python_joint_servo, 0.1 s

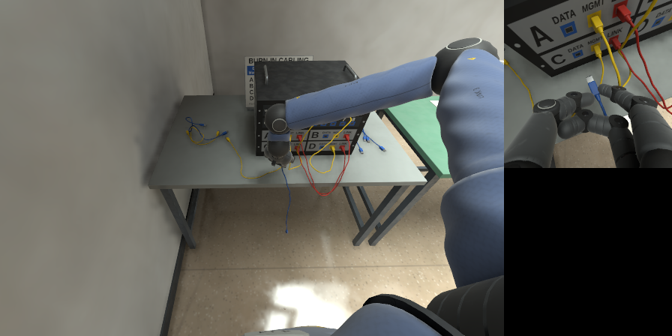R joints 94 43 -117 116 -71 -43 -68, 779 -298 897, 54 -24 -81, -59 -79 -16, 0, tips 0 0 169, 15 26 178, -15 -24 120. Torso joints 756. Base. Head -14 46. Camera 136 -25 1572, 67 -16 -73, -24 -97 0
arm.servo_j([1.644, 0.756, -2.035, 2.028, -1.237, -0.758, -1.193])
arm.gripper.move(0.000)
arm.move_thumb(0.000, 0.000, 0.169)
arm.move_index(0.015, 0.026, 0.178)
arm.move_middle(-0.015, -0.024, 0.120)
torso.move(0.756)
base.move(0.000, 0.000, 0.000)
head.move(-0.239, 0.806)

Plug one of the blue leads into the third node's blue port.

arm.servo_j([1.625, 0.745, -2.043, 1.960, -1.180, -0.758, -1.249])
arm.move_thumb(0.000, 0.016, 0.157)
arm.move_index(0.015, 0.001, 0.169)
arm.move_middle(-0.015, -0.025, 0.119)
head.move(-0.238, 0.806)
